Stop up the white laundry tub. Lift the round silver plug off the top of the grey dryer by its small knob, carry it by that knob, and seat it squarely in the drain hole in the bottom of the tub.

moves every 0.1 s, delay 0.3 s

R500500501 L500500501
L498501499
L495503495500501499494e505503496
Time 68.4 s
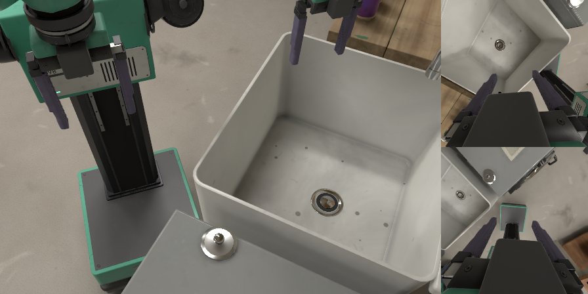C552 R458607347500600500405500470080e394569373 L545623397500600501405500470080e518579465

R500500501 L489506486499504497500e507503494
L483510477498506496493e505498490
R500499502 L479515471496507496500
L476518467495509496494
L474520465493510496500
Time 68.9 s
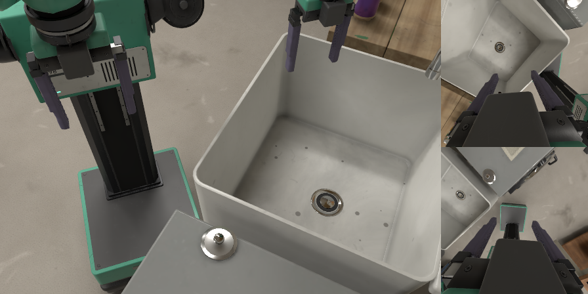C552 R458607347500600500405500470080e394569373 L541625393503600500404503474067e520580464

L474521464492511497494
L475522464491511499500e506498483
R500500501 L475524464490512500495e506499482
L475525464489512501500e507501482
L475526464488512502496e508503481
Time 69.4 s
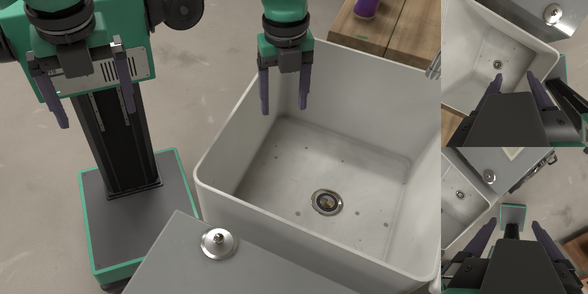C552 R458607347500600500405500470080e394569373 L526637371509599487401508493055e523578454

L476526465488513503500e509504479
L476525465488513504497e508504477
L477525466489512505500
L478525468490512505500
L481522472491511505500
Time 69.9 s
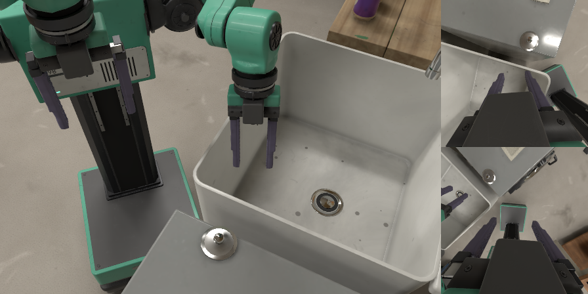C552 R458607347500600500405500470080e394569373 L512652351500594467401506515043e526578443

L485518477492508504500
L490513484494506504500
L494508490496504503500
L497504495
hold
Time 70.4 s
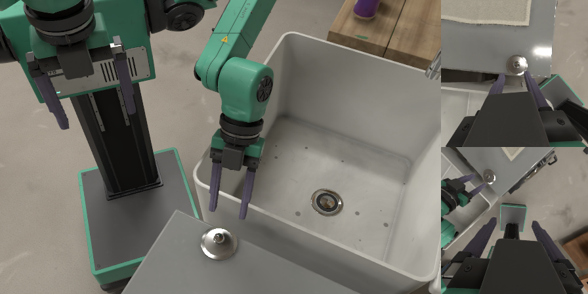C552 R458607346500600500405500470080e394569373 L502663337486589456405500532043e529582431

hold
hold
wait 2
L502499502
hold
hold
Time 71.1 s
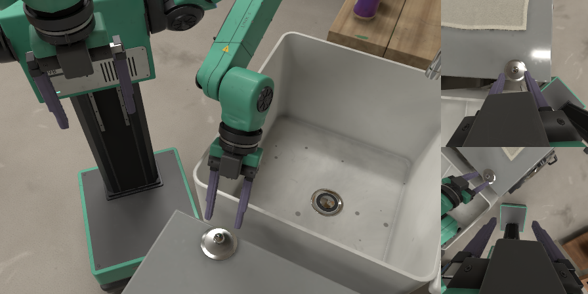C552 R458607347500600500405500470080e394569373 L502664335484588454406500533043e529582430

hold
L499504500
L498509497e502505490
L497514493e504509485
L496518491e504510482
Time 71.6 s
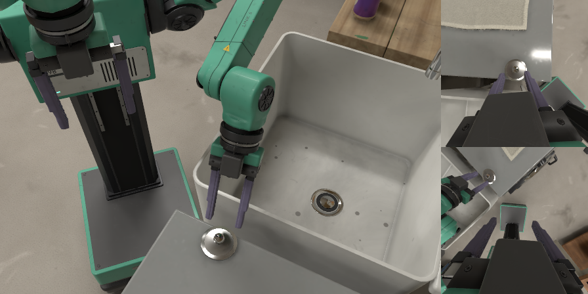C552 R458607347500600500405500470080e394569373 L502665335484588454406500533043e529582430

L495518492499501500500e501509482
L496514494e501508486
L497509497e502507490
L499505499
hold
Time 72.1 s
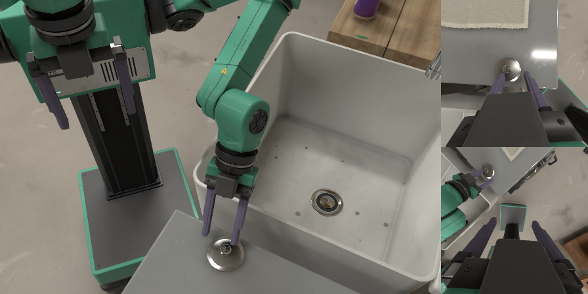C552 R458607347500600500405500470080e394569373 L499674331484588454406500534043e531587422

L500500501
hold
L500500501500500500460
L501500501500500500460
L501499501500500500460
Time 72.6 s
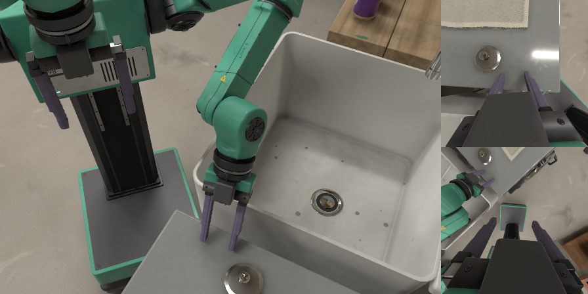C552 R458607347500600500405500470080e394569373 L499675330484587454406500534043e531588421

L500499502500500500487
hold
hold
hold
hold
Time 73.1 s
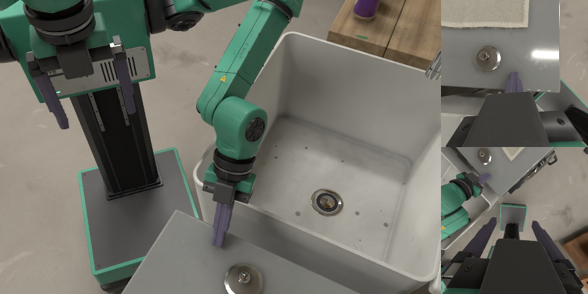C552 R458607347500600500405500470080e394569373 L499675330484587454406500534000e531588421

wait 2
L502494499500500500540
L505486497500501500540
L510479492500502500540
L515477487500503500530
L520485481500505500500
L523495477500506500500
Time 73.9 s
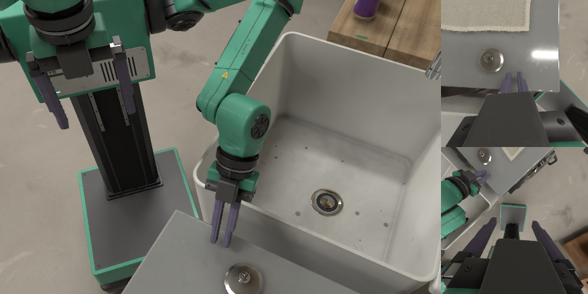C552 R458607347500600500405500470080e394569373 L501670328483587454406500535039e531588422

L518507477500505500500
L511515479500504500500
L503517485
L498516491
L498512495
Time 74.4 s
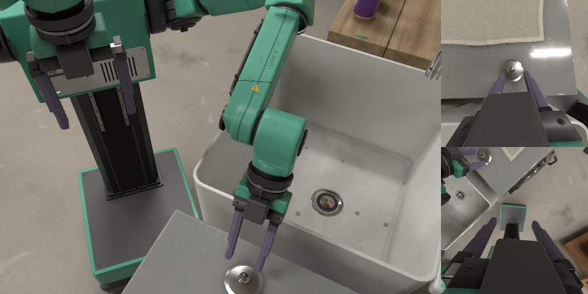C552 R458607346500600500405500470080e394569373 L511669315478588457410499544042e531594413

L498507498499500500500
hold
hold
hold
L500500501500500500460
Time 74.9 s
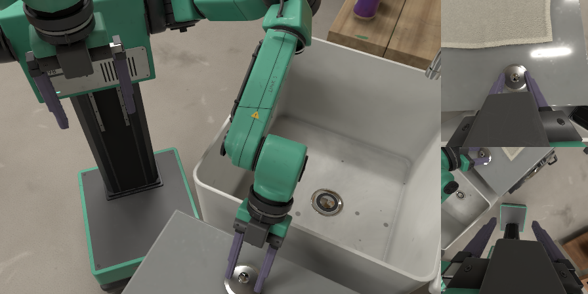C552 R458607347500600500405500470080e393569373 L510675312478587457410500544042e530596408

L500500501500500500460
L500499501500500500460
L501499502499500500478
hold
L500499501500500500500
hold
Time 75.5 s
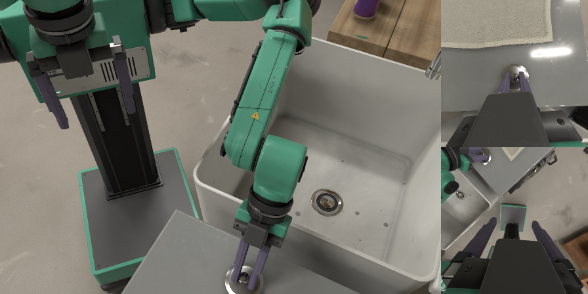C552 R458607347500600500405500470080e394569373 L510675312478587456410500544019e530596408

hold
hold
hold
hold
hold
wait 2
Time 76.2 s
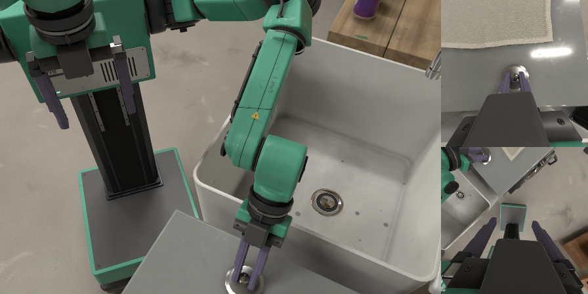C552 R458607347500600500405500470080e394569373 L510675312478587457410500544019e530596408

L499499502
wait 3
L501493502
L502485503500499500500
L504473507501498499500
L507463513502497498500
L513462523504493496500
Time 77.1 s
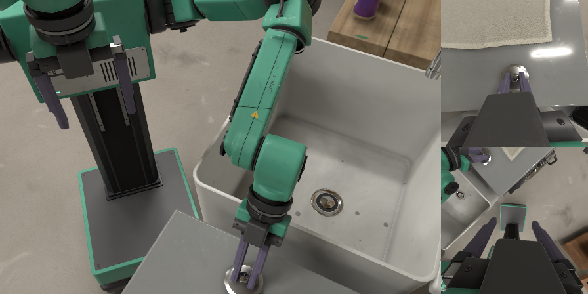C552 R458607346500600500405500470080e394569373 L510673312478587456410500544019e530595410

L520468533506489494500
L524479538508487493500
L525489540510487493500
L526495540510487493500
L525497540511486493500e496491515
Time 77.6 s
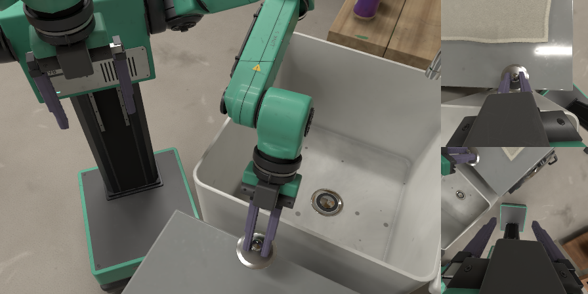C552 R458607347500600500405500470080e393569373 L517655323491591460405504532019e531587422

L524497541511486493500e495490512
L524496541511487493500
L525495543512487494500
L526496545512487495500
L527498547512487495500
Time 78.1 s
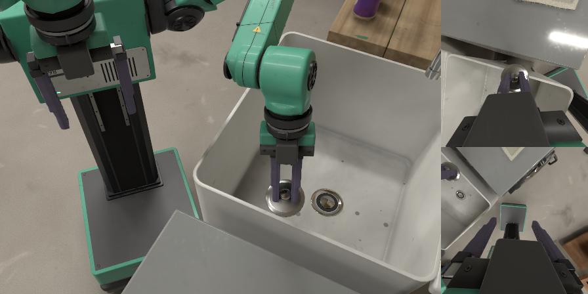C552 R458607347500600500405500470080e394569373 L531652344511597477401513509019e530583433

L529499549511487496500
L530502549509488497500
L530507548507489498500e502507522
L531514545504491498500e501509525
L530520541501494499500e499510527
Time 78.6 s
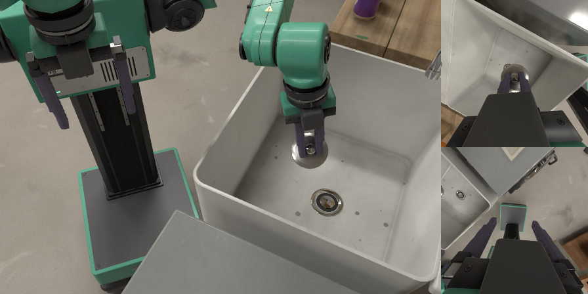C552 R458607347500600500405500470080e394569373 L546651368522598500403521489019e532586445

L528528535496497500500e495507527
L526535529493499501500e492503524
L522541522490501502500e492502519
L519546515487504502500e495503514
L516548510486505502500
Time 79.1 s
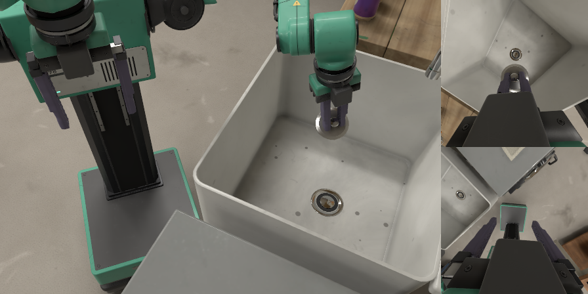C552 R458607347500600500405500470080e394569373 L562662389521598502405521477019e530589460

L513550506485506502500
L511551502485507502500
L509551499486507503500
L507551498487507503500
L506551498488507502500
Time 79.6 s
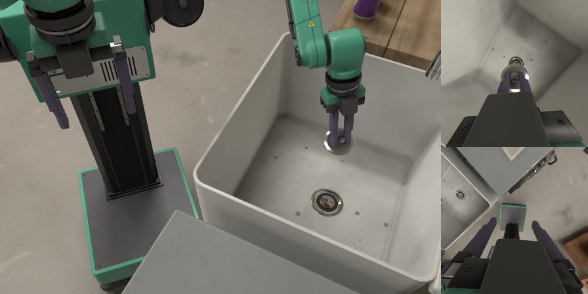C552 R458607347500600500405500470080e394569373 L570688394514596476402510482019e530594465

L506551500491505502500
L506551502493503502500
L507551504495501501500
L508549506498499500500
L507541507500498499500
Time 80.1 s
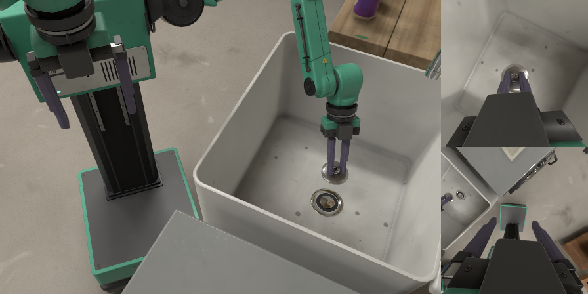C552 R458607347500600500405500470080e394569373 L574717392504589455400501492019e538613460

L506533507500498499500
L504523506500498500500
L502513504
L501505503
hold
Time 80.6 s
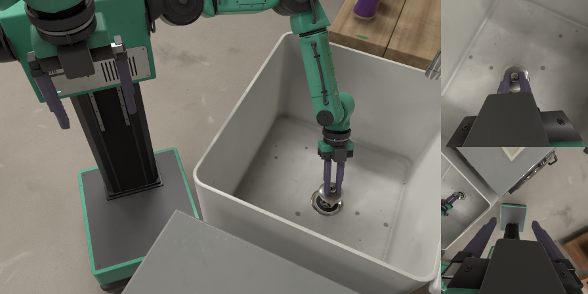C552 R458607347500600500405500470080e394569373 L577739394505587451400500490019e541628451

hold
hold
L499505500
L498510500
L498512501
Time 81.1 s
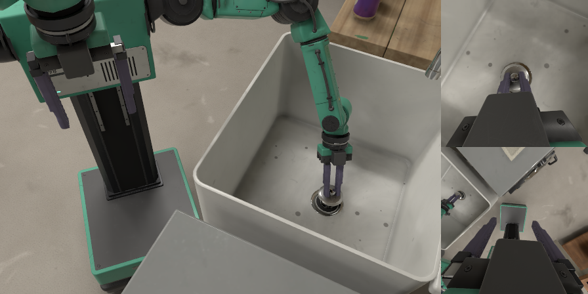C552 R458607347500600500405500470080e394569373 L577742394505587451401500490019e541629450

L499512501
L500510501
L500508501
L500508502
L500507501
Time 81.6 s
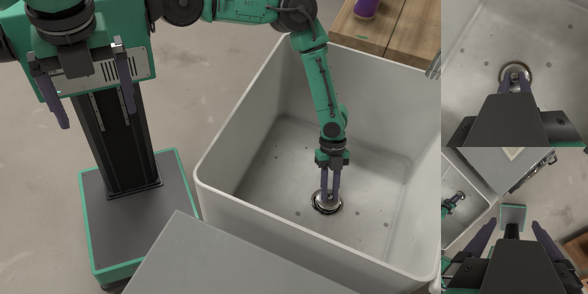C552 R458607347500600500405500470080e394569373 L577748394505587451401500490019e540634447

L500507501
L500510501
L499512502501500500500
L499515502
hold
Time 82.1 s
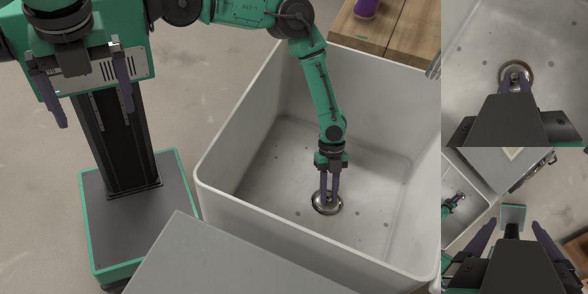C552 R457607347501600500405501470080e394569373 L577750394505587451401500489019e540637446

hold
L499515502
hold
L499514502
L499510501
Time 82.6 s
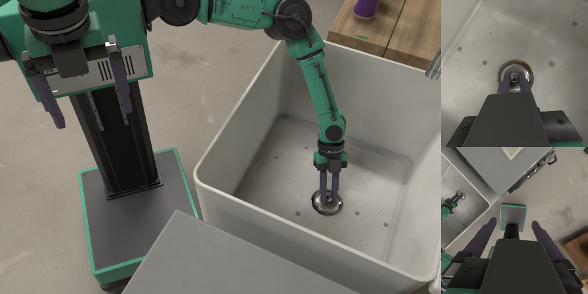C552 R457607347501600500405501470080e394569373 L577750394506587450401500489019e540638446

L499506501
L499502501
L499500501
hold
L500499501
hold
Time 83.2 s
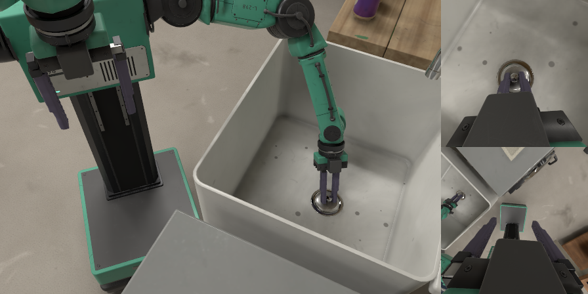C552 R458607346500600500405500470080e394569373 L577750394506587451401500489019e540636447

hold
L499499501500500500523
hold
hold
hold
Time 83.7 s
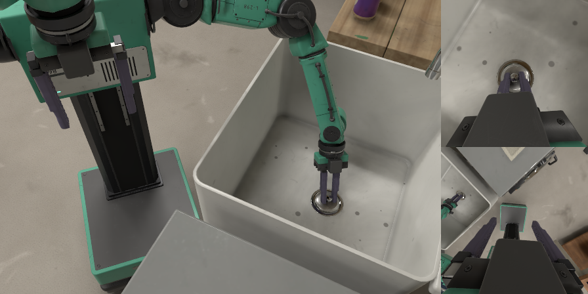C552 R458607347500600500405500470080e394569373 L577750394505587452401500489019e540635447

hold
hold
L500497503
L500491506
L499481511
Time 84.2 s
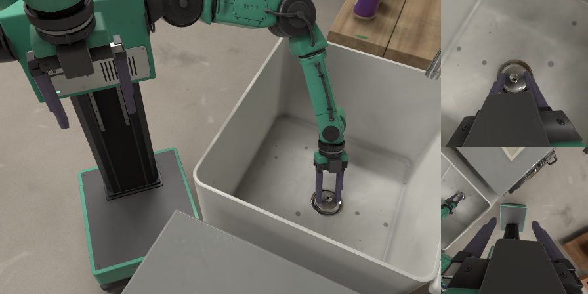C552 R458607347500600500405500470080e394569373 L577750394505587452401500489042e540635447

L498469516
L497458517
L497451514
L497448510
L497447505
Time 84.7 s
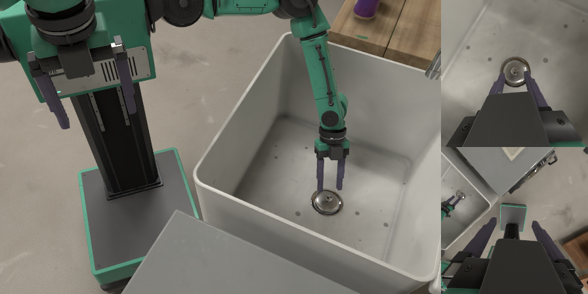C552 R458607347500600500405500470080e394569373 L576739400506587452401500489042e541627452

L497446502
L498446501e484464510
L498446501e482467509
L497446501e479471511
L497446501e478476512
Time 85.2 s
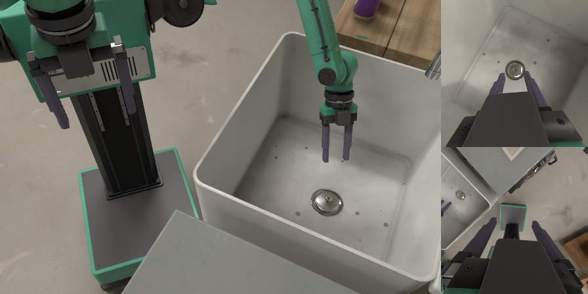C552 R458607347500600500405500470080e394569373 L575707403506588452401501489042e533599464

L498447501e478483516
L498452501e481492517
L498459501e485500517
L499470501e490504514
L500481501e496505509
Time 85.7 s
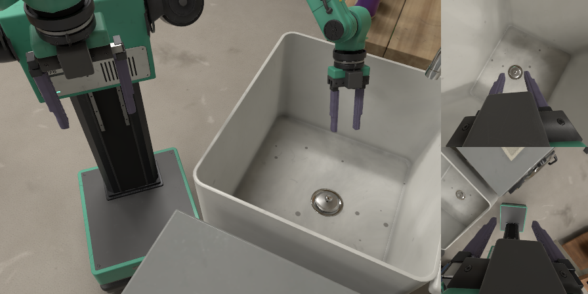C552 R458607347500600500405500470080e394569373 L574678404506588452401501489042e520587472

L500490501
hold
hold
hold
hold
